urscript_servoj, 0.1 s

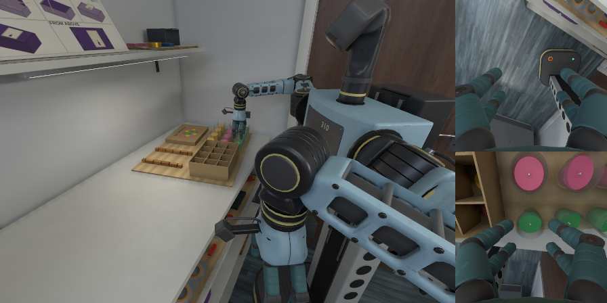R joints 83 116 -85 126 -89 87 -61, 280 -472 108, 0 0 -100, -33 -94 0, 44, tips 19 -30 131, 19 30 131, -19 30 131, -19 -30 131. L joints 122 89 -101 131 -76 106 -47, 331 330 209, 0 0 -100, 0 -100 0, 76, tips 19 46 131, 19 -46 131, -19 -46 131, -19 46 131. Torso joints 701. Base. Camera 423 534 555, -7 -87 -48, -100 8 1
servoj([1.4541, 2.0271, -1.4910, 2.1960, -1.5462, 1.5236, -1.0653]) # right
rq_move(154) # right
set_thumb([0.019, -0.030, 0.131]) # right
set_index([0.019, 0.030, 0.131]) # right
set_middle([-0.019, 0.030, 0.131]) # right
set_ring([-0.019, -0.030, 0.131]) # right
servoj([2.1271, 1.5591, -1.7614, 2.2786, -1.3188, 1.8417, -0.8180]) # left
rq_move(80) # left
set_thumb([0.019, 0.046, 0.131]) # left
set_index([0.019, -0.046, 0.131]) # left
set_middle([-0.019, -0.046, 0.131]) # left
set_ring([-0.019, 0.046, 0.131]) # left
set_torso([0.701])
set_base([0.000, 0.000, 0.0000])

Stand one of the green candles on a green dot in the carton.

servoj([1.4300, 2.0166, -1.5327, 2.1922, -1.5758, 1.4668, -1.0582]) # right
rq_move(155) # right
set_ring([-0.019, -0.030, 0.132]) # right
servoj([2.1269, 1.5579, -1.7617, 2.2774, -1.3196, 1.8409, -0.8182]) # left
rq_move(81) # left
set_middle([-0.019, -0.047, 0.132]) # left
set_ring([-0.019, 0.047, 0.131]) # left
